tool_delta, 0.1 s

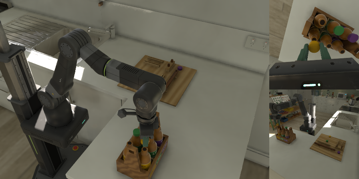R 39 780 602, -1 100 0, -5 0 100, 32. Camera 1924, 0 65 76, 100 0 0

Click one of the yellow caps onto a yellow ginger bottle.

R500500516500499500468
